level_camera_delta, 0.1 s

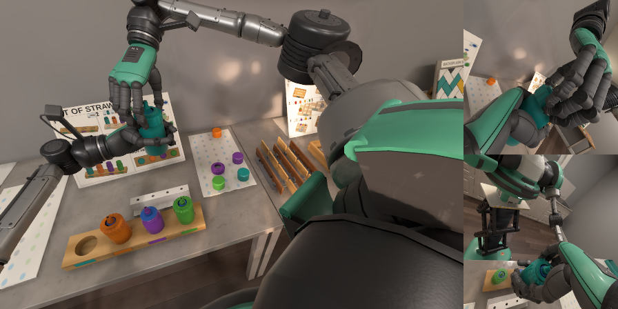R -177 225 366, 0 100 -6, -24 -6 -97, 50, tips 15 17 124, 21 81 125, 4 83 125, -13 78 121, -27 81 109. L -145 275 360, 99 4 -16, -16 -1 -99, 11, tips 15 -26 123, 22 -60 125, 5 -45 119, -13 -51 120, -28 -63 108. Base. Head -44 42. Camera 612, 1 68 73, 100 -1 0

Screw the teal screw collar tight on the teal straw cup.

R500499499500501500485t501517497i500488499m500490499r500496500l500496500 L499500500500500500489t501476493i499512496m500500500r500502499l501502500 B500500500 E501500
